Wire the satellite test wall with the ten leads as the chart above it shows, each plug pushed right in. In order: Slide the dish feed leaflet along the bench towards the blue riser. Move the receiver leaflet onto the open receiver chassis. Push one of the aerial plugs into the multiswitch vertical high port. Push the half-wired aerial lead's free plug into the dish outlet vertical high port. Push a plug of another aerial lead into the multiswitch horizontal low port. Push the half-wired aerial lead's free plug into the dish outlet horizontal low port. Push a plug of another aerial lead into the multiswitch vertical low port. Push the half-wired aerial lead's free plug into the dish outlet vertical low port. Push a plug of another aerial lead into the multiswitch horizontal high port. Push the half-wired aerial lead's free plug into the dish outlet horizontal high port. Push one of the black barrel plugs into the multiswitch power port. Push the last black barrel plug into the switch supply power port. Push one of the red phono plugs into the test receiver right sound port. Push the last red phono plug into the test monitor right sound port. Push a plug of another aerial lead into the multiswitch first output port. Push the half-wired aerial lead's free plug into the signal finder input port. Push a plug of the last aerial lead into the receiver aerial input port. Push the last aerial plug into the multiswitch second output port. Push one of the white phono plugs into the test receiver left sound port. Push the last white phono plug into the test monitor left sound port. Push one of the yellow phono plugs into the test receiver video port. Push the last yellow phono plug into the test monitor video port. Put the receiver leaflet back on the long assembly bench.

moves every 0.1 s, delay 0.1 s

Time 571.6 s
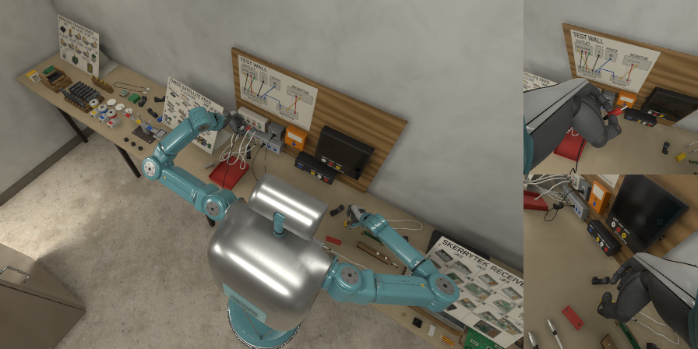C557 R599808386479598499511503599010t518529606i518565608m506543574e642749299 L487727447574566489501482402000t518465606i519444608m507454562e402743411

L470490512508476492500t501489494i502510494
L471491512508477493500t502487493i502512493
L477492510507481495500t502485492i502514491
L484494507505487497500t502486492
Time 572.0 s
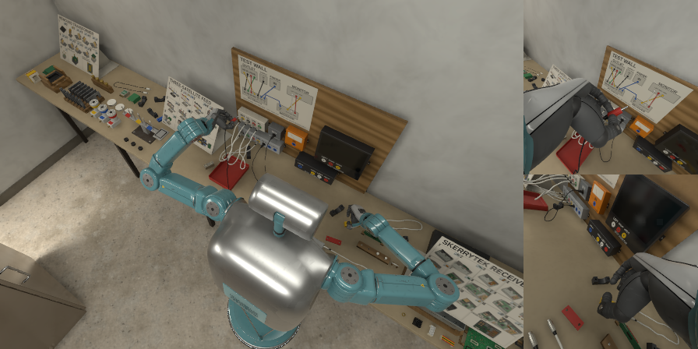C557 R599808386479598499511503599010t518529606i518565608m506543574e642749299 L472721454579555527538491408000t518464606i519444608m507455563e399751404

L491497504503492498500t502488494i502512493
Lt501491495i501509495m500499499
hold
L500500500
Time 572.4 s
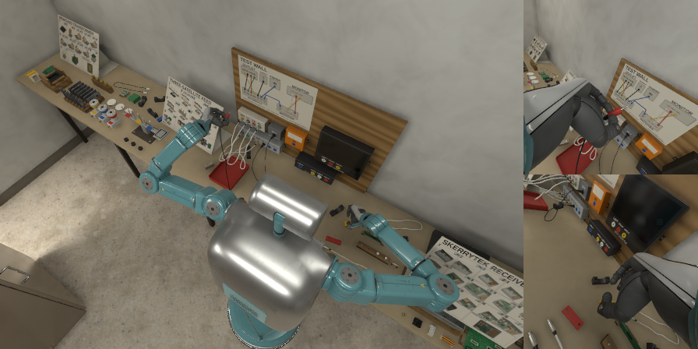C557 R599808386479598499511503599010t518529606i518565608m506543574e642749299 L469720456577551537547494412000t518465606i519444608m507455562e399751403

Lm500500501
hold
B500492500
B500479500
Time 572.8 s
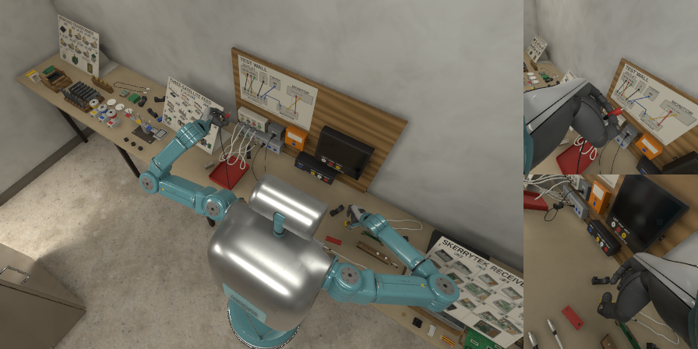C557 R599808386479598499511503599010t518529606i518565608m506543574e643749299 L469720456577551537547493412000t518465606i519444608m507454563e400751403

B501464500
B501452500
B501445500
B500444500
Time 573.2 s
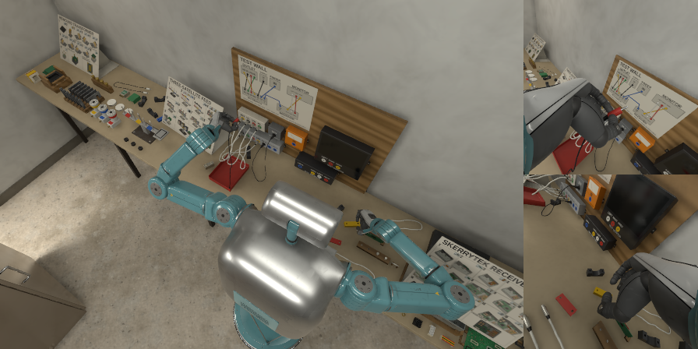C557 R614808377479598499511503599010t518529606i518565608m506543574e660749288 L484720446577551537547493412000t518465606i519444608m507454563e417751392

B500446500
B501452500
B501462500
B500475499
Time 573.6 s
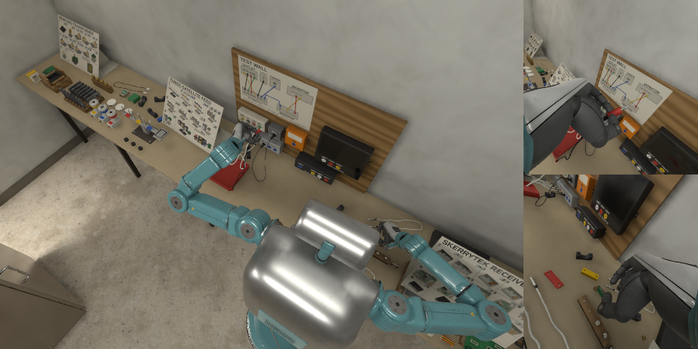C557 R634808364479598499511503599010t518529606i518565608m506543574e678749276 L504720433577552537547494412000t518465606i519444608m507454563e435751380

L497501502500500500500 B500490499
hold
hold
hold
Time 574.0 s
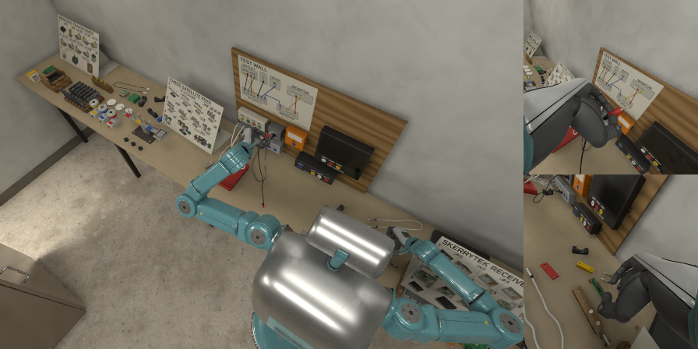C557 R637808362479598499511503599010t518529606i518565608m506543574e680749274 L507720431577552537547494412000t518465606i519444608m507454563e438751379

hold
hold
hold
hold
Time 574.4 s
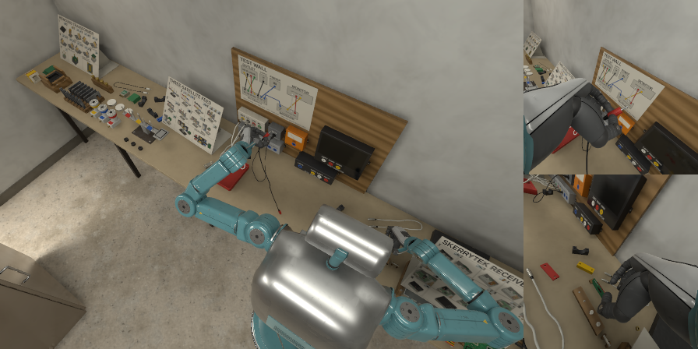C557 R637808362479598499511503599010t518529606i518565608m506543574e680749275 L507720431577552537546494412000t518465606i519444608m507454563e437751379

L501507504499504501500
L502517509497507503500
L504530513493511505500
L508541515490513507500
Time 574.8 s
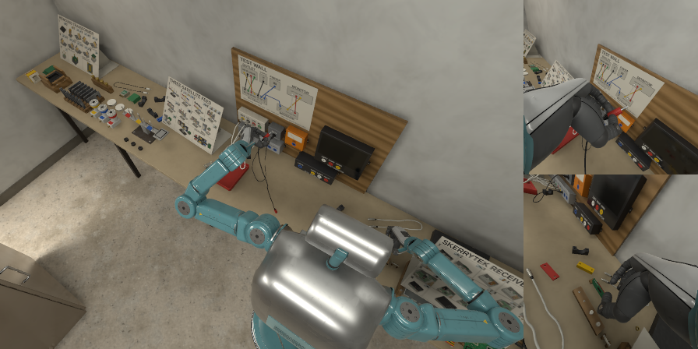C557 R637808362479598499511503599010t518529606i518565608m506543574e680749275 L508725434578555530540492409000t518465606i519444608m507454563e437753377

L514548511486511509500t501490495i502510494e500499501
L521550504483507511500t502488494i503511493e503491511
L529547499484503512500t502486493i503513492
L535545496486500512500t502484491i503515490
